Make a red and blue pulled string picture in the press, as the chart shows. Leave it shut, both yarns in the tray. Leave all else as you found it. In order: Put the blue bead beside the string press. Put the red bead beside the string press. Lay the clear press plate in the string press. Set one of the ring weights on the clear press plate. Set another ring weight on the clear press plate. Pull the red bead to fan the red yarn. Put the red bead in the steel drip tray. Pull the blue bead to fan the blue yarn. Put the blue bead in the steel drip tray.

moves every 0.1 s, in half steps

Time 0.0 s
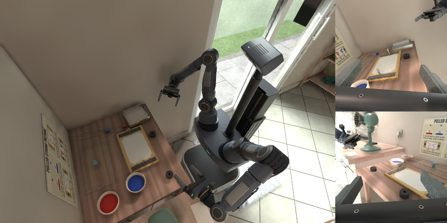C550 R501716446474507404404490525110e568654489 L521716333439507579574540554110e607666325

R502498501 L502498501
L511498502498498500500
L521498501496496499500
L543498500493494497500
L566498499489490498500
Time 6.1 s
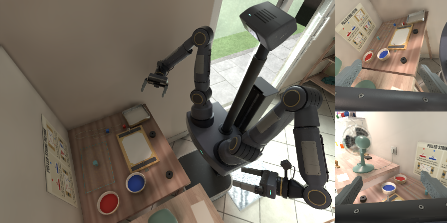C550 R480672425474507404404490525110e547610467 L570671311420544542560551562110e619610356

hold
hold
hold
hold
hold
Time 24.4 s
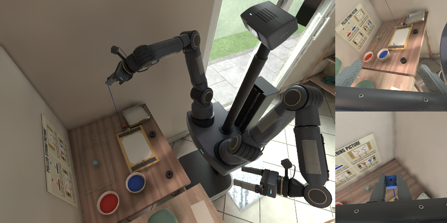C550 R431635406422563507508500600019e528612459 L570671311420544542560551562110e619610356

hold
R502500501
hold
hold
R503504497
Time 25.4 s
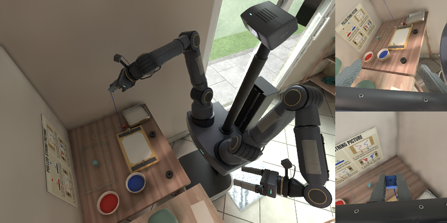C550 R434643401423563506508500600019e528612458 L570671311420544542560551562110e619610356

R520558464
R520558464500498498500
R523554468
R529554475500498498500
R534556488
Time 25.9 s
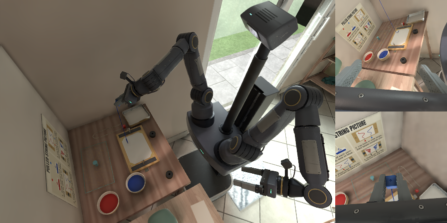C550 R439658392423564505507500600019e525613455 L570671311420544542560551562110e619610356

R536556504
R530556522500498498500
R520556534
R503556540
R491558541500500498500
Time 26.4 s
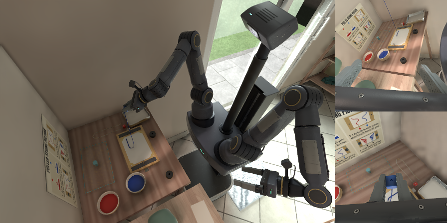C550 R445672397424565504506500600019e528612459 L570671311420544542560551562110e619610356

R486556538
R489556540500498498500
R500556537
R513556536
R526556525500500498500
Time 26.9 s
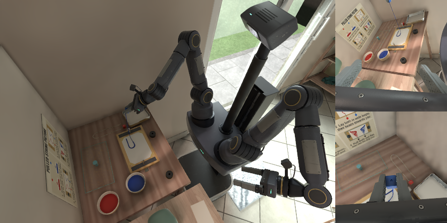C550 R444687406425566503505500600019e528612461 L570671311420544542560551562110e619610356

R535554510
R535556492500498498500
R529556477
R523556468
R522556464501500498500
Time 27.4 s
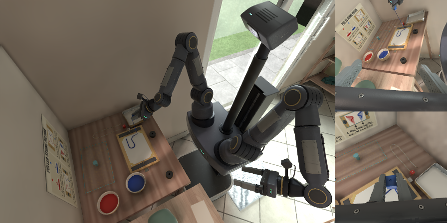C550 R451702404425566502504500600019e523614456 L570671311420544542560551562110e619610356

R525558467
R527556473500498498500
R532556488
R536556504
R529554520500498498500
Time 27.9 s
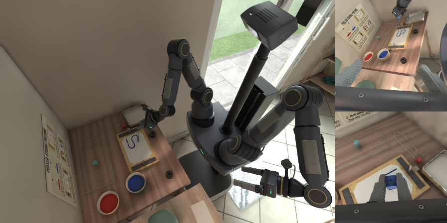C550 R458717399426567502503500600019e514617446 L570671311420544542560551562110e619610356

R522556532
R514558540
R506556544
R503556547500500498500
R503556549500498498500
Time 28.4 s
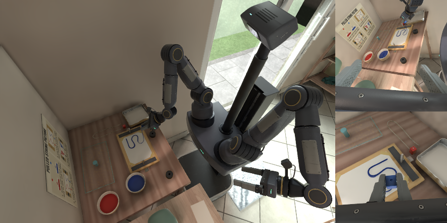C550 R461731408427568501502500600019e506622444 L570671311420544542560551562110e619610356

R505558554
R506558558
R514556558
R523554554500498498500
R528554549
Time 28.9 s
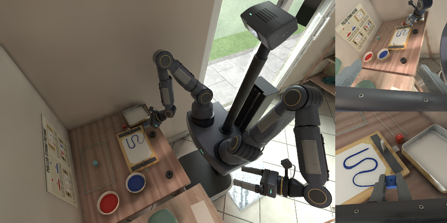C550 R464746422428569500501500600019e494633448 L570671311420544542560551562110e619610356

R529556546e445572536
R522550534e447578543
R516544523e457572543
R507530511e472552529
R503518503500500500519e486534520
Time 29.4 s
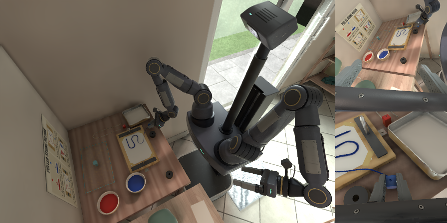C550 R469758429428570500500501600019e482650457 L570671311420544542560551562110e619610356

Re494516510
hold
hold
hold
hold
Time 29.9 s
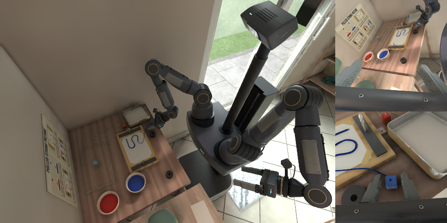C550 R469759429428570500500500600038e481652458 L570671311420544542560551562110e619609356

hold
hold
R502486500
R502468500
R502440501
R499416502
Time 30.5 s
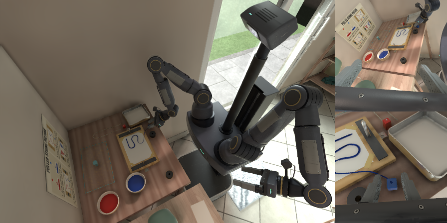C550 R469753429428570500500500600038e486644459 L570671311420544542560551562110e619609356

R484402502502494500500
R463404500501488498500
R430440500499480494500
R402480501500472492500
R384506505502466491500
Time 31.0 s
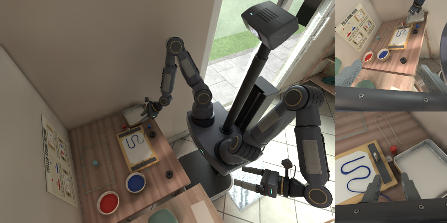C550 R455735429431572491487500599038e510623466 L570671311420544542560551562110e619609356

R388516504502464491500
R394518504501466494500
R406518504501470494500
R431514504501478496500
R457508502501486498500
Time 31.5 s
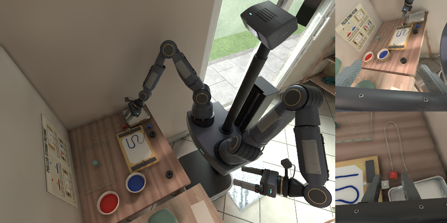C550 R430739430440576475461500592038e502630470 L570671311420544542560551562110e619609356

R484502500
R496500499500498500500
hold
hold
R500510498
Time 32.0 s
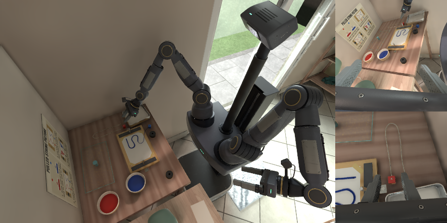C550 R427740430441576473459500591038e501632471 L570671311420544542560551562110e619609356

R493522496
R484544492
R479562489
R484570492
R493564496
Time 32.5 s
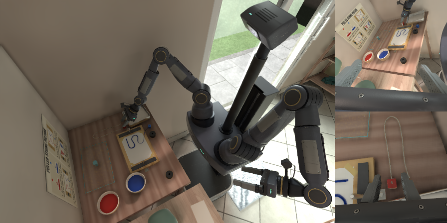C550 R423752428441577473459500591038e492642472 L570671311420544542560551562110e619609356

R500548498
R502532500
R502516501
hold
hold
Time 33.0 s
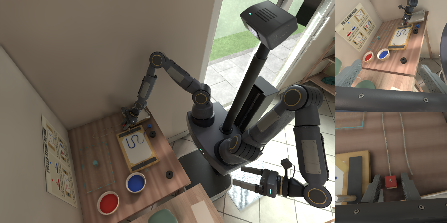C550 R423760428441576474459500591038e488649474 L570671311420544542560551562110e619609356

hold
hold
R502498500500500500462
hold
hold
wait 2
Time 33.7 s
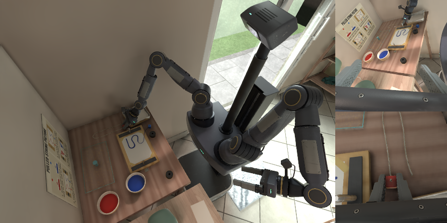C550 R423760428441576474459500591019e488649474 L570671311420544542560551562110e619609356

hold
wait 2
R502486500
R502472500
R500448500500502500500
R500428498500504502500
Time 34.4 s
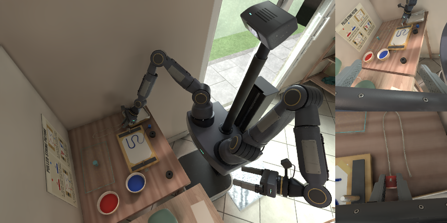C550 R423755428441576474459500591019e490645472 L570671311420544542560551562110e619609356

R499404496497510505500
R499388496496516509500e560418457
R501380496495524514500
R499380496495528515500
R499378496496530517500
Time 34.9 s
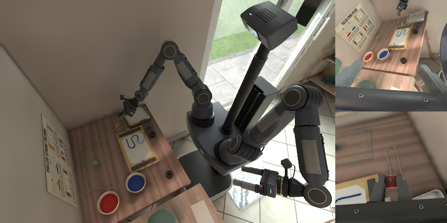C550 R422728427431570481474500597019e505625462 L570671311420544542560551562110e619610356

R497378497498530517500
R499380496498530519500
R497380495498530519500
R497380497500530518500
R497380497500530516500
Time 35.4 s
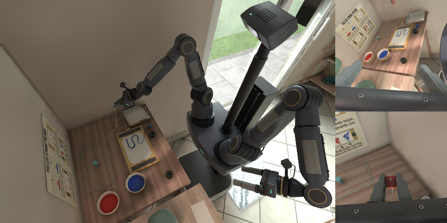C550 R421697426418558500500500600019e524613451 L570671311420544542560551562110e619610356

R499382496502532516500
R499382496502532518500
R499384494502530518500
R499390494504530518500e513494485
R499406496504528516500
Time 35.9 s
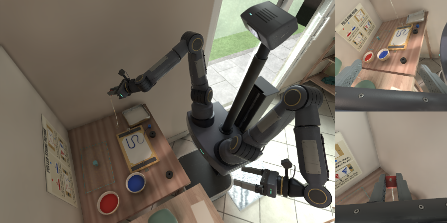C550 R421668425414545524527500596019e531610452 L570671311420544542560551562110e619610356

R499426496506524515500
R498454500505518511500
R498474500
R500490500500504502500
hold
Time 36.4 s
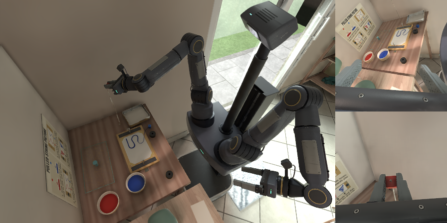C550 R421656424415538536539500592019e530610448 L570671311420544542560551562110e619610356

hold
hold
hold
R501478504500496502500
R500452502500492502500
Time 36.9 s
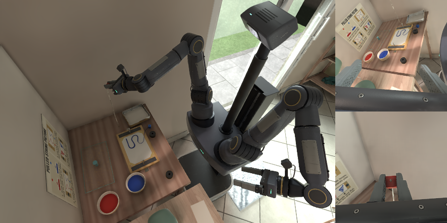C550 R420655424415537536539500592019e531610448 L570671311420544542560551562110e619610356

R503424497500488500500
R504408493500482500500
R504410483500478502500
R502426475499478502500
R503452460500478502500
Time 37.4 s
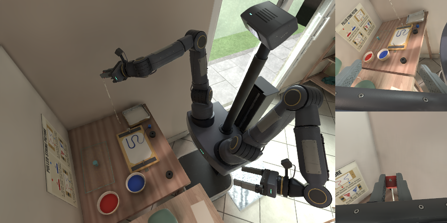C550 R421635421410537522524500597019e535610456 L570671311420544542560551562110e619610356

R503480450500478502500
R504496439500478502500
R504500429500476500500
R505500419500476500500
R505500408500476500500
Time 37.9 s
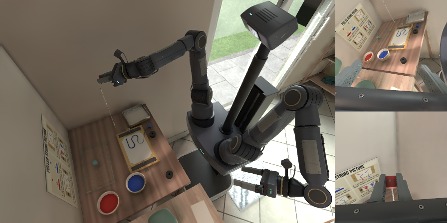C550 R422633405407536504504500600019e535610455 L570671311420544542560551562110e619610356

R506500396499478502500
R507498389499478502500
R507498383500478502500
R507498383500476500500e482504443
R506498388498478500500
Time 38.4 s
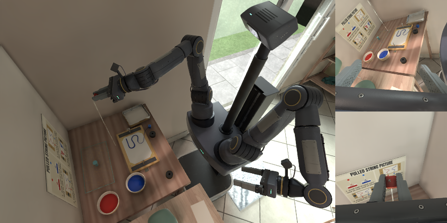C550 R423633376408536486485500599019e530610443 L570671311420544542560551562110e619610356

R508498385499476502500
R507500383500476502500
R506500386500478502500
R506498388498478500500
R506498388498478500500
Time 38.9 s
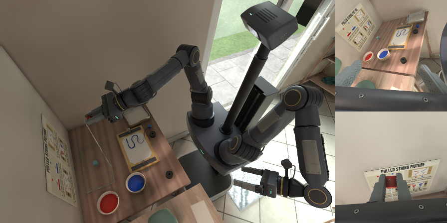C550 R424633346412535467465500594019e523614427 L570671311420544542560551562110e619610356

R506498394499478502500
R506498396499476502500
R505496406499476502500
R505498417499478502500
R504502429500478500500
